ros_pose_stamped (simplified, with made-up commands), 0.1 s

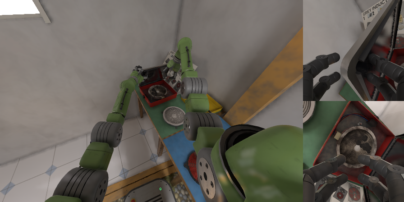R 716 -377 230, 23 23 -95, 69 65 32, 19, tips 19 -20 146, 18 15 146, -18 15 146, -18 -18 146. L 826 -204 251, 79 -59 -15, -55 -58 -61, 46, tips 18 31 147, 18 -31 147, -18 -31 147, -18 31 146. Base. Head -20 46. Camera 112 -30 673, 66 -23 -72, -33 -94 0
right_pose: {position: {x: 0.7164, y: -0.3771, z: 0.2296}, orientation: {x: 0.392, y: 0.905, z: 0.152, w: 0.061}}
right_gripper: {position: 0.0187}
right_thumb: {thumb_x: 0.0185, thumb_y: -0.0197, thumb_z: 0.1462}
right_index: {index_x: 0.0184, index_y: 0.0150, index_z: 0.1456}
right_middle: {middle_x: -0.0184, middle_y: 0.0149, middle_z: 0.1458}
right_ring: {ring_x: -0.0184, ring_y: -0.0180, ring_z: 0.1458}
left_pose: {position: {x: 0.8261, y: -0.2043, z: 0.2510}, orientation: {x: -0.603, y: 0.460, z: -0.651, w: 0.005}}
left_gripper: {position: 0.0456}
left_thumb: {thumb_x: 0.0184, thumb_y: 0.0310, thumb_z: 0.1466}
left_index: {index_x: 0.0184, index_y: -0.0306, index_z: 0.1470}
left_middle: {middle_x: -0.0184, middle_y: -0.0305, middle_z: 0.1468}
left_ring: {ring_x: -0.0184, ring_y: 0.0313, ring_z: 0.1465}
base: {forward: 0.0000, left: 0.0000, turn_left: 0.000}
head: {pan: -0.341, tilt: 0.798}

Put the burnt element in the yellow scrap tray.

right_pose: {position: {x: 0.7088, y: -0.3779, z: 0.1801}, orientation: {x: 0.365, y: 0.915, z: 0.159, w: 0.061}}
right_gripper: {position: 0.0205}
right_thumb: {thumb_x: 0.0185, thumb_y: -0.0178, thumb_z: 0.1458}
right_index: {index_x: 0.0184, index_y: 0.0187, index_z: 0.1464}
right_middle: {middle_x: -0.0184, middle_y: 0.0186, middle_z: 0.1466}
right_ring: {ring_x: -0.0184, ring_y: -0.0187, ring_z: 0.1466}
left_pose: {position: {x: 0.8373, y: -0.2025, z: 0.2543}, orientation: {x: -0.623, y: 0.458, z: -0.634, w: -0.010}}
left_gripper: {position: 0.0443}
left_thumb: {thumb_x: 0.0184, thumb_y: 0.0300, thumb_z: 0.1461}
left_index: {index_x: 0.0184, index_y: -0.0309, index_z: 0.1470}
left_middle: {middle_x: -0.0184, middle_y: -0.0309, middle_z: 0.1469}
left_ring: {ring_x: -0.0184, ring_y: 0.0312, ring_z: 0.1468}
head: {pan: -0.339, tilt: 0.798}
